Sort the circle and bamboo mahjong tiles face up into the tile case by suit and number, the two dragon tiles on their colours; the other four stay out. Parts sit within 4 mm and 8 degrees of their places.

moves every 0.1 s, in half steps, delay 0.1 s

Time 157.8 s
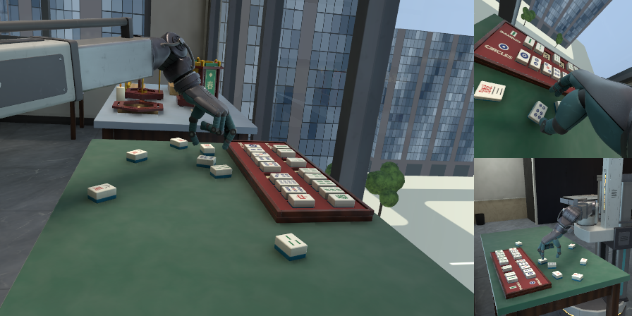C515 R488555488500600500599500488058t515511622i524584623m506584623r491531578l482533568e450508465

R494502499
Rl500500501
Rl500500501
hold
hold
R503500498
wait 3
R504518499t500503500i500498500m500497500
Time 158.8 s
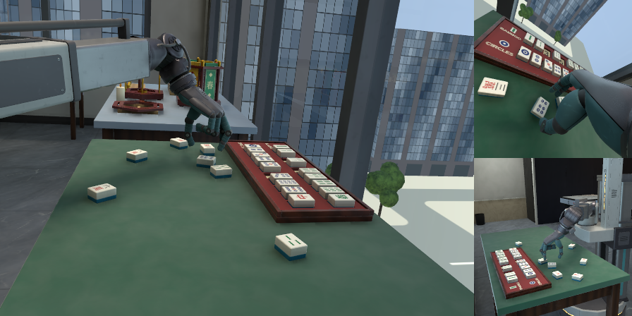C515 R486556488499600500599501486058t515511622i524584623m506584623r491531579l482532570e448509466

R506536501t500507500i499495500m500493500
R506540501500502500500t500509500i500492500m500490500
R506532501t500509500i500490500m500490500
R504522499t500507500i500491500m500495500
R503510498t500497500i500496500m500499500
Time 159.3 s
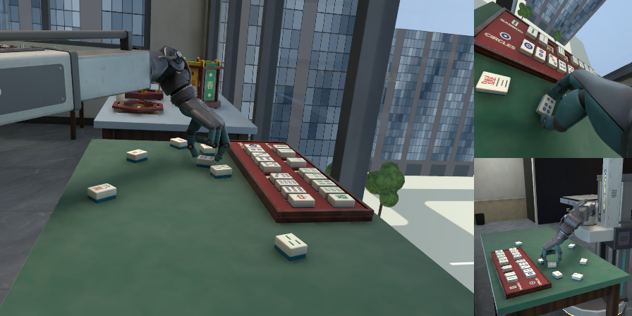C515 R487564489499600500599500485041t515519622i524576623m506574623r491531579l482532570e449515467

R502504499i500497499m500498499
R502502499t501506498i499494499m500494498r500499497l501499498
Rt502515497i499492499m500491498r500499496l501499496
Rt502517496r500499496l502499496
R502498499t501517496i499491499m500491498r500499496l502500496
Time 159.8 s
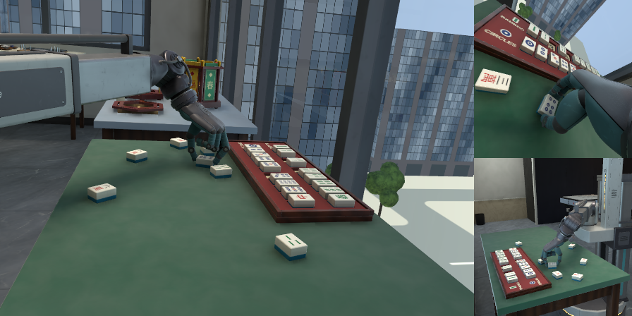C515 R487565489500600500599500485038t515518622i524571623m506571622r491531577l482532568e449516467

R502488499t501514497r500499496l502500496
R503474498t501512498i499492499m499492498r500499496l501499496
R514456492500496500500t500511498m499493498r500499496l500499496
R526446485500492500500i500494499r500499496l500499496
R545450476500488500500t500511498m500494499r500499496
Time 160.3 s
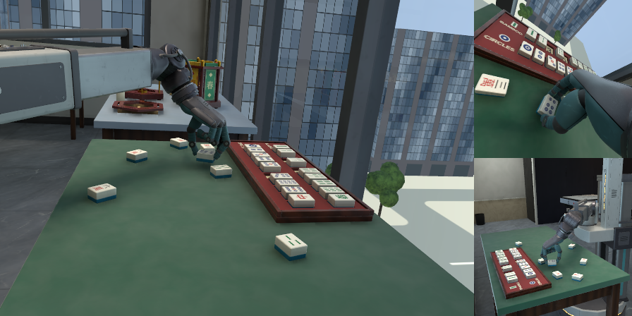C515 R488560489500600500599500486038t515518622i524570623m506570623r492529571l484530561e449512466

R562462465500484500500t501510498r500499496l500500498
R580476456500480500500i499495499r500500496
R591486451500476500500l500501499
R595496450500474500500
R592502449503476500500m500495498r500500497
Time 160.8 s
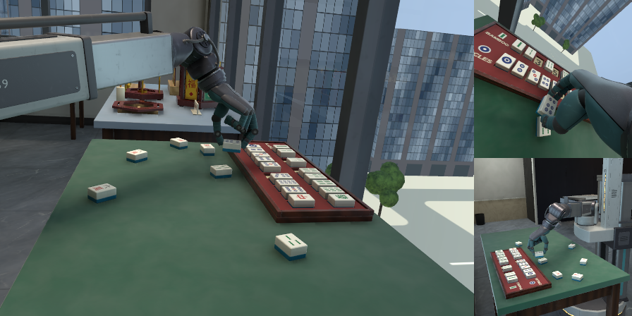C515 R505551479499600499600501502038t515517622i524570623m506570623r492528566l483530557e464505454

R585506453502478499500
R572508460502482499500
R554506471500486500500r500501498
R537504479500490500500
R519502488
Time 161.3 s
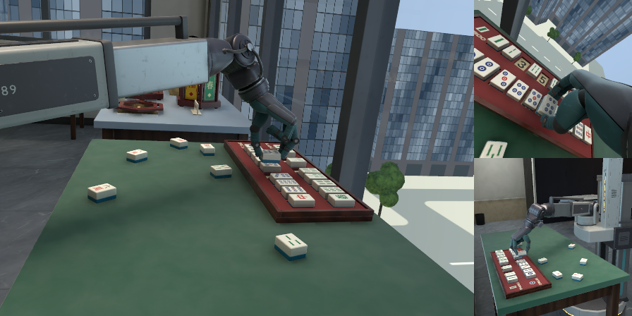C515 R525553469499600500598501521038t515517622i524570623m507570623r492528565l483531557e482506441

hold
hold
hold
hold
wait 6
R502514499
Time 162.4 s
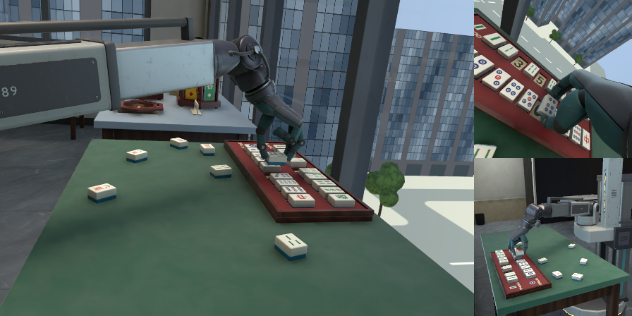C515 R527553467499600500597501523038t515517622i524570623m507570623r492529564l483531557e484506439

R503530498
R503534498
R503528498
R502522499
R502516499
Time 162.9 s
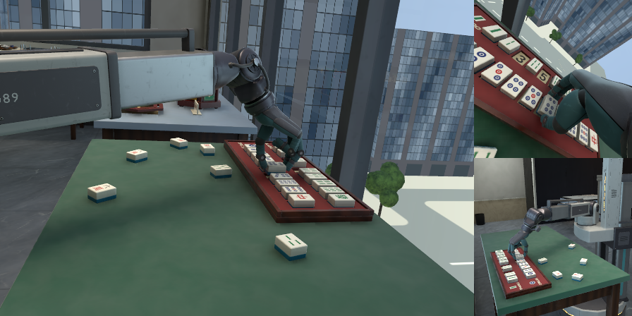C515 R527560467499600500597501523038t515517622i524570623m507570623r492529564l483531557e484512439

R502512499
R502508499t500510498m499494498
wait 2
Rt500507499i500497500m500496499
R502498499t500503500i500499500m500499500r500500499
Rt500499500i500501500m500501500r500499500l500499500
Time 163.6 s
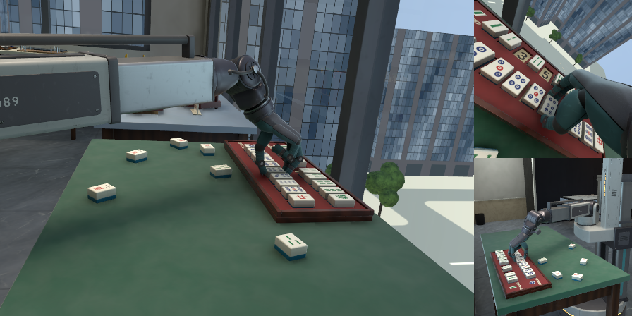C515 R527562467500600500597501523038t515517622i524570623m506570622r492529564l483531557e484514439

Rr499500500l499500500
Ri500501500m500501500r500501500l500501500
Rt500499500i500501500m500501500r500501500l501501500
R503488498t500497500i500503500m500503500l501500500
R500476497t500494500i500509500m500508500r500500503l500499504
R489466499500498500500t500493500i500511500m500511500r500501507l500500508
